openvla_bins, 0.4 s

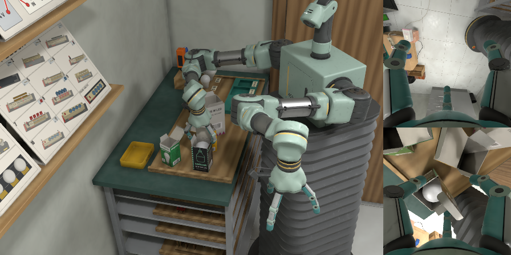R 50 27 1864, 16 63 76, 96 -27 2, 95, tips 0 -53 146, 49 28 146, -49 28 147. L 256 220 1217, 7 82 57, -37 -51 78, 142, tips 0 82 147, 71 -41 147, -71 -41 147. Base. Camera 1241, -6 -82 -57

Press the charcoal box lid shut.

127 130 125 141 129 124 124 128 135 128 122 125 128 136 123 128 128 128 128 128 128 128 255 128 128 128 128 128 128 128 128 128 128 128 128
